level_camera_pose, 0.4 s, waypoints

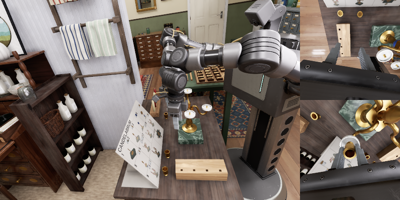R 44 549 823, 3 100 0, 76 -2 -65, 28. L 54 471 563, 0 100 1, 37 -1 93, 49. Base. Camera 780, -8 51 85, 99 15 0
R511637456503600500576498435028 L513618391500600501537499593049 B500500500

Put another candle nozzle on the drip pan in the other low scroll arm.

R511637456503600499577497436041 L514618391500600501537499593049
